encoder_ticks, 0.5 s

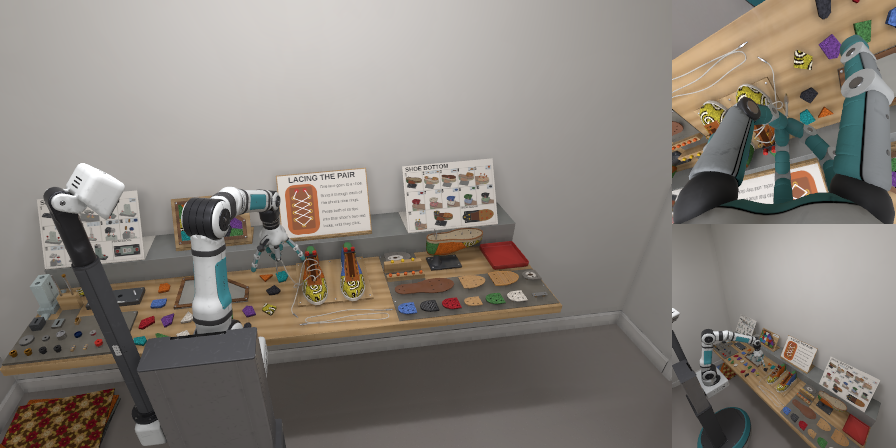R joints 19 7 111 0 61 -31, 499 -149 250, 3 0 -100, 98 21 2, 0, tips 0 -6 135, 91 -30 144, 5 5 136, -6 4 134, -91 -29 144. Torso joints 693. Base. Camera -833 -279 1203, 85 -6 -53, -10 -99 -5
2264,2124,3312,2051,2739,1693,0,0,-6,135,91,-30,144,5,5,136,-6,4,134,-91,-29,144,693,0,0,2048

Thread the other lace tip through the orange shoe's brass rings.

2275,2150,3415,2048,2629,1688,0,0,1,129,91,-30,144,-1,0,131,0,0,130,-91,-29,145,693,0,0,2048
